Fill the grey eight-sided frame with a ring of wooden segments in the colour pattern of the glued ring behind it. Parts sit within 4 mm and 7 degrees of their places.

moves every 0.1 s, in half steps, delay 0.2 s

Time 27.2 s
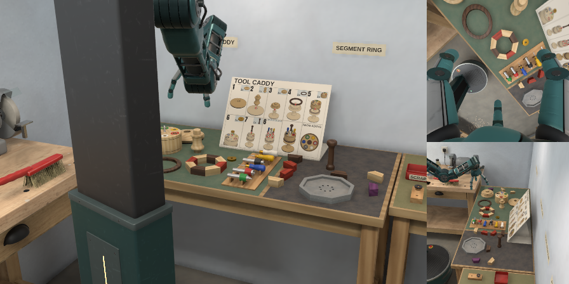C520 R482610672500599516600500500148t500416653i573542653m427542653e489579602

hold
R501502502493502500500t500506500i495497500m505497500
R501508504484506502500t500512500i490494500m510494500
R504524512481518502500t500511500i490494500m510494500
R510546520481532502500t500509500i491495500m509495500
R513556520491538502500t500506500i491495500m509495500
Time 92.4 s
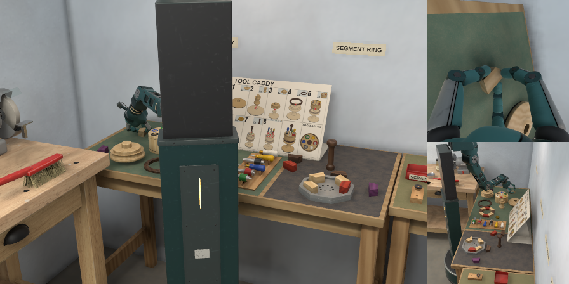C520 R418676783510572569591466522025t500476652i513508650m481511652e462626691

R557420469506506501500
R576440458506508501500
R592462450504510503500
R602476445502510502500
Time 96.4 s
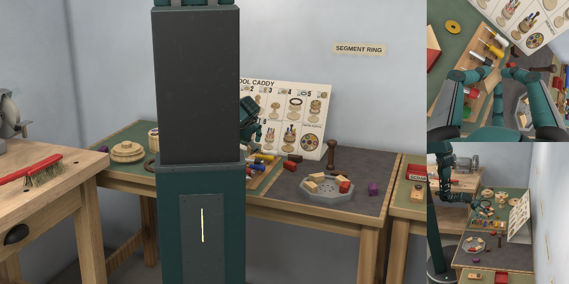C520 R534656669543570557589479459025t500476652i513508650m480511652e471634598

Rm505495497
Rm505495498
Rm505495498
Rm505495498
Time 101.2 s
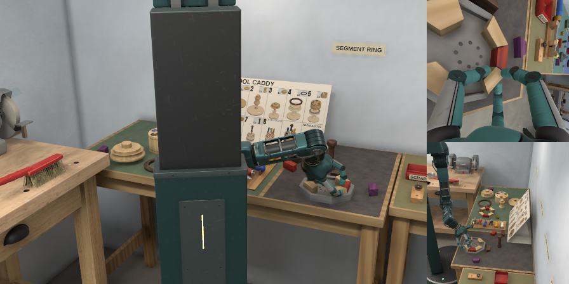C520 R597675620565572523563466430025t500476653i513508650m480511652e505634599

Rt500502499m501498499
Rt500499500m499500500
R500498500t500499500i501501500m499501500
Rt500498500i502501500m499501500
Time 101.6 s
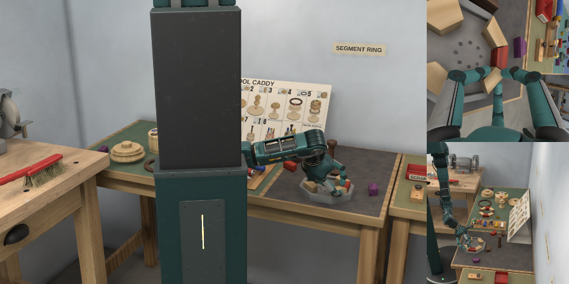C520 R597675620565572523563466430025t500476652i513508650m480512652e505634599

R500500500t500497500i503502500m498501500
Rt500495500i506504501m496502500
Rt500497500i508505502
Rt500499500i508504502
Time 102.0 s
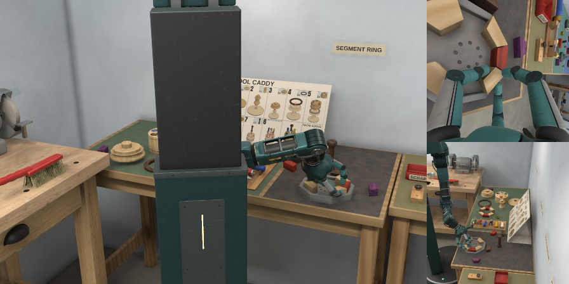C520 R597675620565572523563466430029t500473653i515509650m478513653e505634599

hold
R500498500t500499500i505503501m498501500
R500476500t500493500i508505501m493504500
R500450502t500492500i508505501m493504500
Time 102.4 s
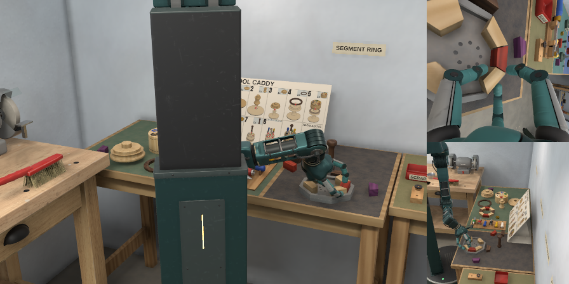C520 R597675620565572523563466430040t500470653i523514652m475514653e505634599

R494424513512498504500
R488412531525496509500t500498500i503502500
R479430548536494519500
R473464561545490528500
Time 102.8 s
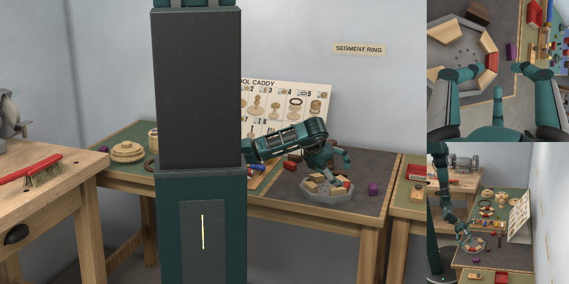C520 R596662622563572528564471429057t500463653i531518653m468518653e506633599

R472486569545488539500
R472496573540490546500
R472500575533490551500
R469502577529488554500
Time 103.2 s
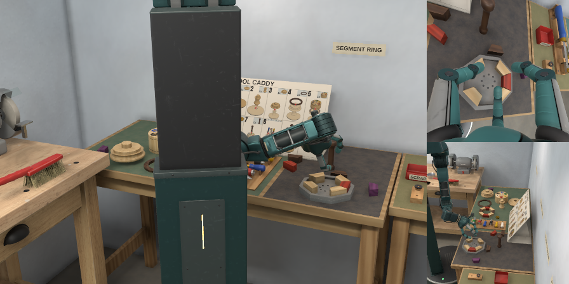C520 R590655636543572554571510430058t500463653i532519653m468519653e513631598

R469500577520488559500
R471500577512490562500
R471506577500490561500
R471514577488490557500
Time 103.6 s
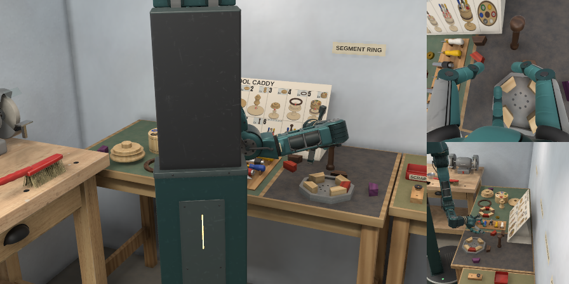C520 R582655653506572569563551441058t500463653i532519653m468519653e522628601

R474522569480492546500
R478532556475496533500
R485534536481498520500
R492530517489498509500
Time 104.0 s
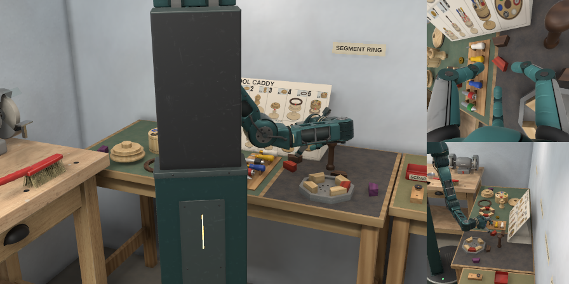C520 R575659669473575561543566438058t500463653i532519653m468519653e532622609

R497518506
R500506500498500500500
hold
hold
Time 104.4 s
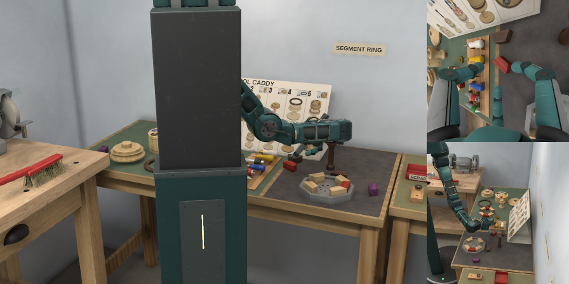C520 R573664673467577554539563433058t500463653i532519653m468519653e536619613

R495512507
R490524517
R487534524500500498500
R484538528t500503500i497498500m503498500
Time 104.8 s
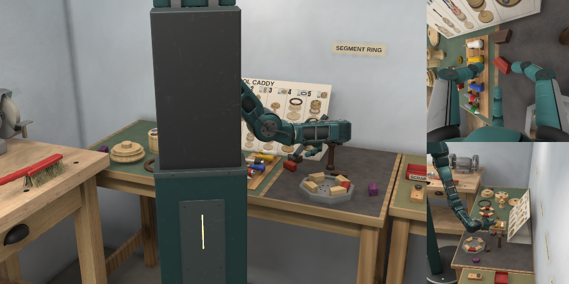C520 R572666673468578554539563433058t500463653i532519653m468519653e536619613

R484540528t500503499i496498499m504498499
R487536524t500506498i493496498m507496498
R489530519t500504500i496498500m503498500
R492522515t500502500i498499500m502499500
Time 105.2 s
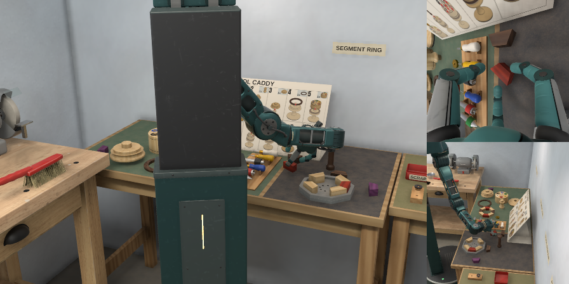C520 R569673679468578554540563433053t500465652i530517653m470517652e535618616

Rt500499501i500500501m500500501
R498502502t500501500i498499500m502499500
Rt500505499i494496498m506497498
Rt500501500i499499500m501499500
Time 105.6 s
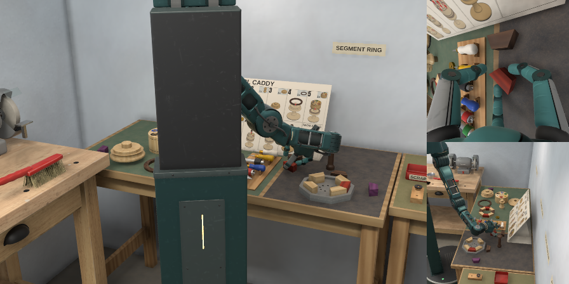C520 R568678682468578554540563433046t500468652i527515652m473515652e536617618

R500500500t500501501i499500501m501500501
Rt500505501i498499501m502499501
R502500500t500510500
Rt500505500i496498500m504498500
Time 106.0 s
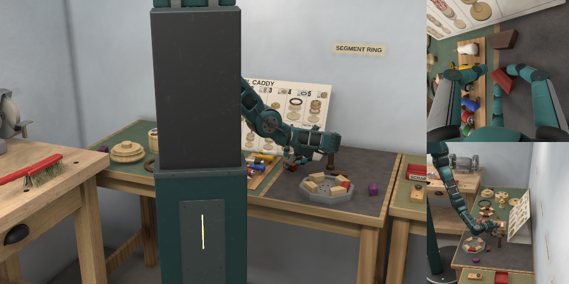C520 R567678682468578554540563433041t500470652i524514652m476514652e536617618

Rt500504500i496498500m504498500
Ri496498500m504498500
Rt500503499i497498498m503498498
R500498500t500505498i493496497m506496497
R500484500
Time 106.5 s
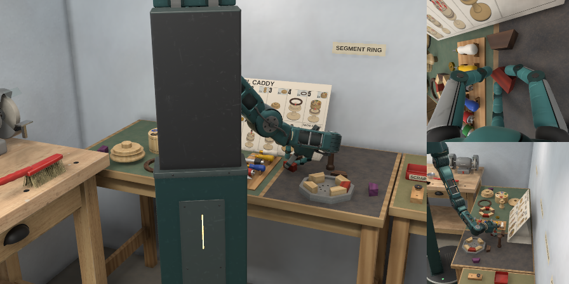C520 R568678682468578554540563433029t500479653i521512653m479512653e536617618

R500466500
R501442496502502502500
R501424490502506502500
R504428470504518503500
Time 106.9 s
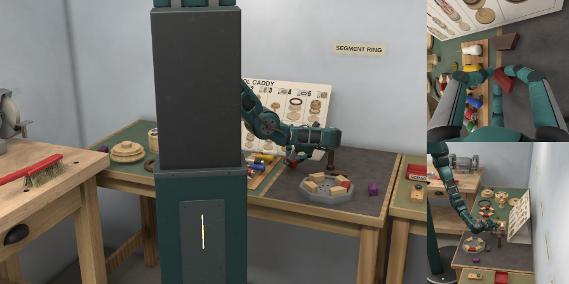C520 R568673682468578554540563433026t500483651i520511652m479512652e534619618

R507442452506530503500
R511468435506542503500
R513488423502550500500
R513498419500554500500
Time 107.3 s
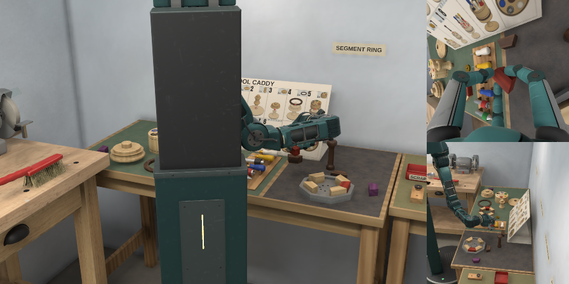C520 R570659674477576561527565429026t500484651i520511652m479512652e526625611

R513500417498556500500
R513504417498556500500
R513508419498556500500
R511518431496548501500
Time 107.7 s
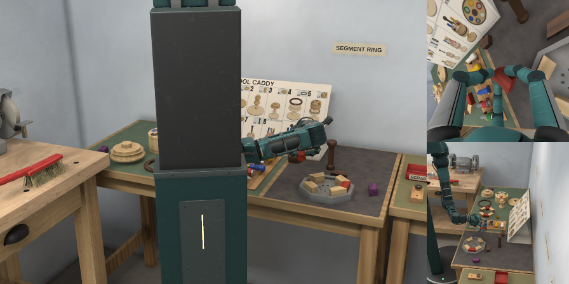C520 R573658659499576565500565424026t500484651i520511652m479512652e508633602

R512528445496540501500
R509532465496526499500
R505530480498514500500
R501520492
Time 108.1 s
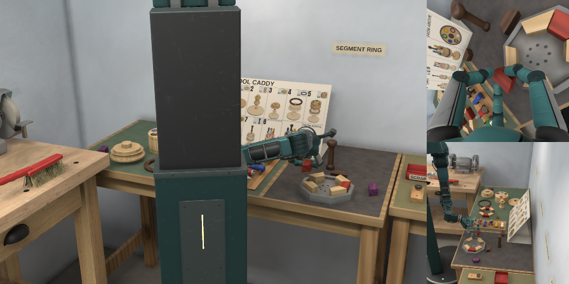C520 R576662642524577559470563429026t500484651i520511652m479512652e493635600

hold
hold
hold
R500504500498500500500
R502510498496502499500
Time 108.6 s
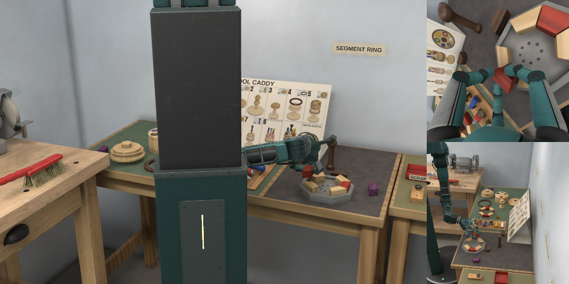C520 R577666641526578558468563429026t500484651i520511652m479512652e491636600

R500514498
R500516500
R500518500
R502516498
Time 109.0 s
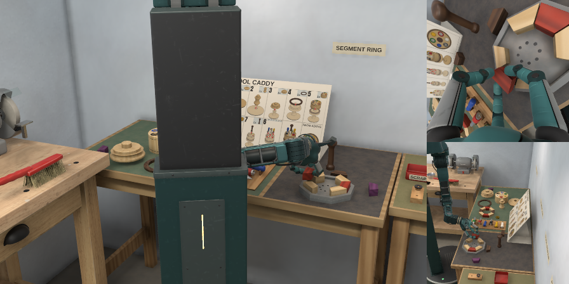C520 R577668640526579556467562429026t500484651i520511652m479512652e490636600

R505510497
R506506497
hold
R504500499
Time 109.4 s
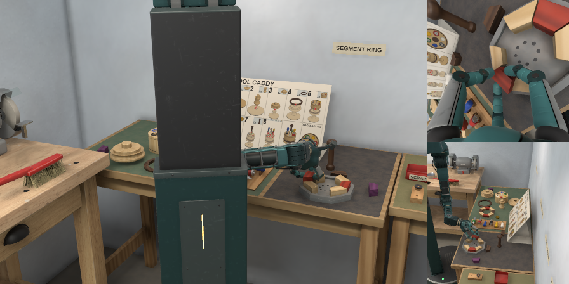C520 R578671640526579556467562429026t500484651i520511652m479512652e491636600

R502502498
hold
R500506500
R500510500
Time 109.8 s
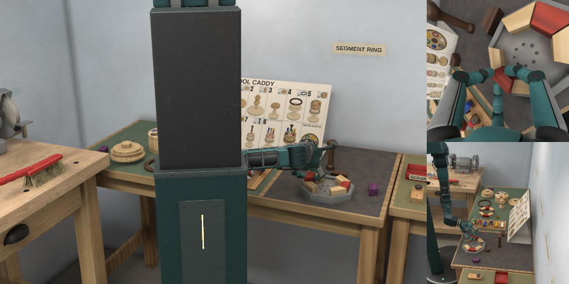C520 R579672640526579556467562429026t500484651i520511652m479512652e492635600

R500512500
R500512500
R500510500
R498506500
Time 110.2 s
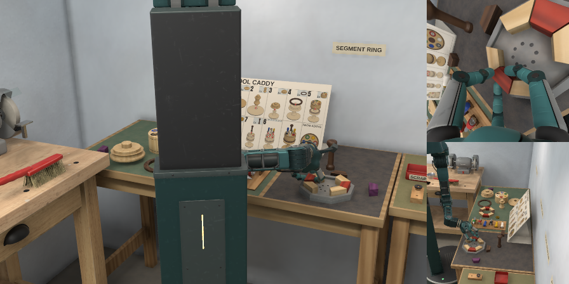C520 R579674640526578556467562429026t500484651i520511652m479512652e492635600

R498502502
hold
R498500500
hold
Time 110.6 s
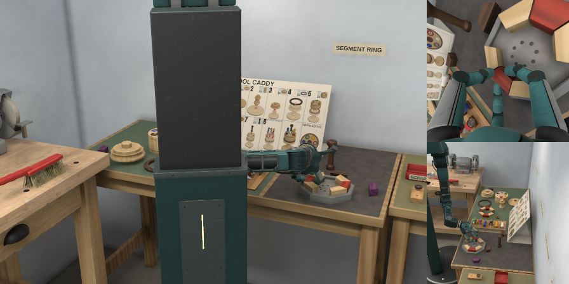C520 R578675640526578556467562429026t500484651i520511652m479512652e492636600

R500500500
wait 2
Rt500497500i497498498m503498498
R500498500t500491501i502501499m499501499
Rt500488502i505503500m496502500
Ri505503501m496503501
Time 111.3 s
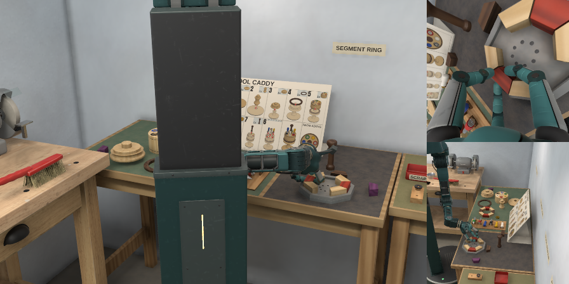C520 R578675640526579556467562429026t500483651i520512652m479512652e491636600

hold
R500496500t500498500
R500476500
R504452503
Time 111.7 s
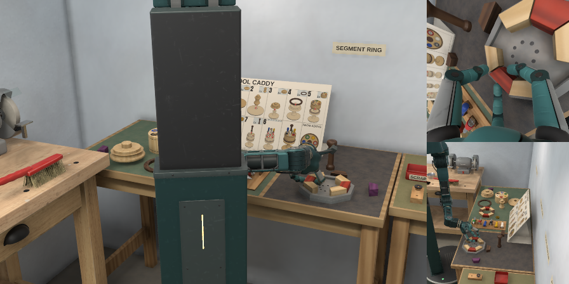C520 R578675640526579556467562429040t500472652i525514653m475514652e491636600

R522434515495502491500
R546430531488506482500t500503500i497498500m503498500
R570454546483510475500t500508500i492495500m508496500
R585484554478512471500t500512500i489494500m511494500
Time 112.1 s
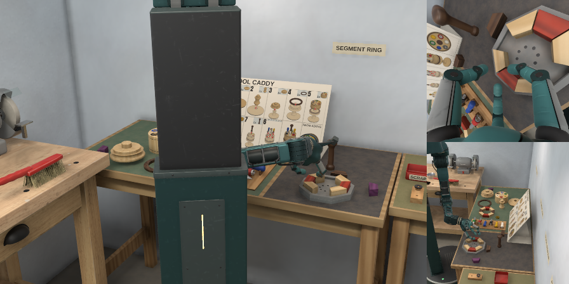C520 R580666641529579555468562428042t500471652i525515653m475515653e492635600

R582504552473512478500t500512500i490494500m510494500
R571508544471508492500t500503499i495497498m505497498
R552510533468504514500t500501500i498499499m502499499
R533512521465502534500t500501500i497498499m503499499
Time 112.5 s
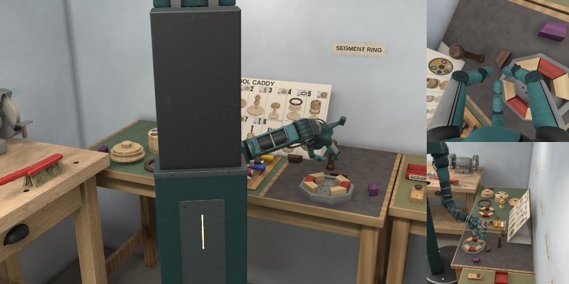C520 R595660650545579541473556422023t500480652i517510653m483510653e501634603

R524516513467502546500t500506499i494496498m506496498
R521518511469502550500t500503500i499499500m501499500
R515518508474500545500t500502499i498499499m502499499
R511516506481500534500t500499501i502501502m498501502
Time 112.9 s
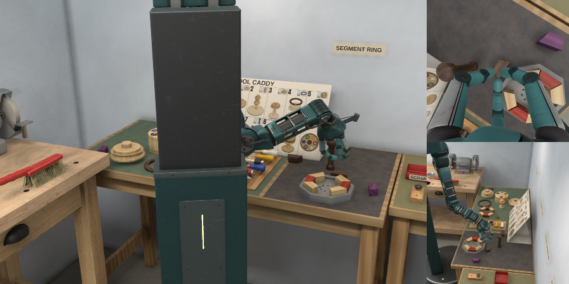C520 R605663656529594516463527411011t500485652i511507651m488507651e521628611

R505516505489500523500i502501501
R502512502494500513500
R500508500
hold
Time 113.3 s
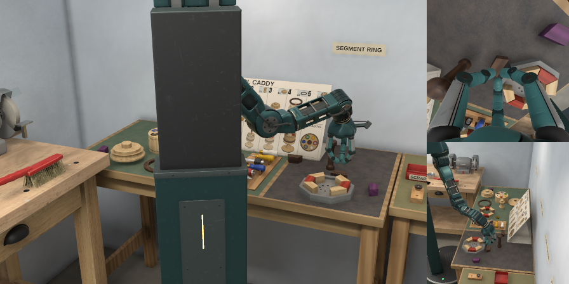C520 R607667657504600502459503409010t500486652i511506652m489507652e537617618

hold
hold
R498514498
R498526498
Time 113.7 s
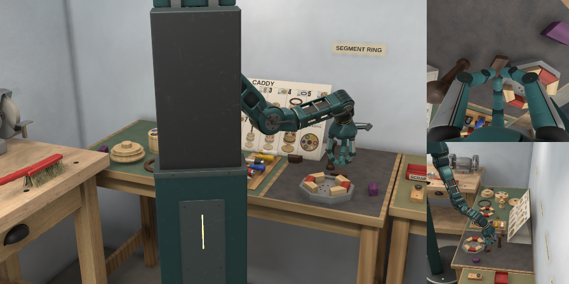C520 R607669657500600500459500409012t500486653i512507652m488507653e538615619

R500528498
R500524498
R500520500
R500514500
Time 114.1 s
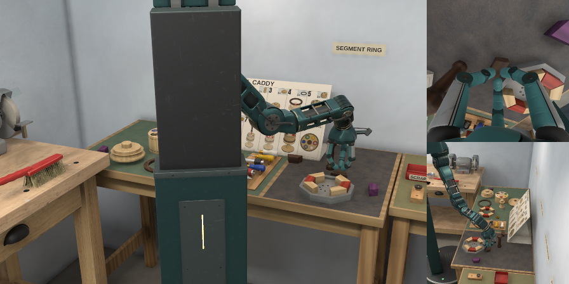C520 R607674657500600500459500409012t500486653i512507652m488507653e538616619

R500508500
R500506500
R506506503
R511504506
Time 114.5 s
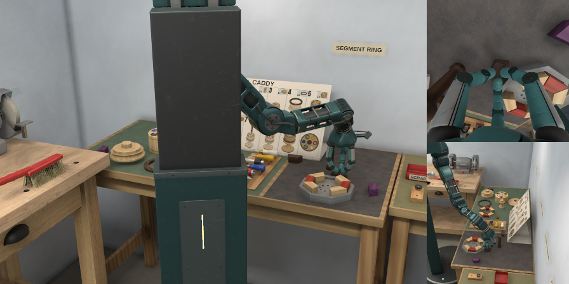C520 R607676657500600500459500409012t500486653i512507652m488507653e538616619

R515504506m499501500
R517504506
R515504506
R513504506
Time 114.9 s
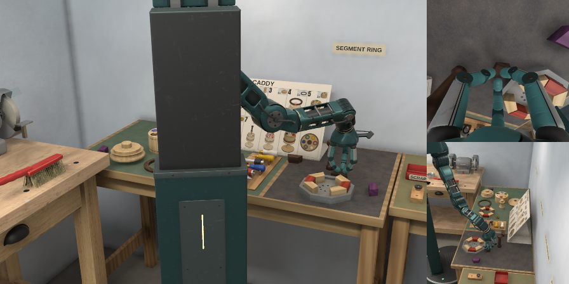C520 R609676658500600500459500409012t500486653i512507652m488507652e540614619

R515504506
R515504506i501500501
R509504505m500500501
R504502503
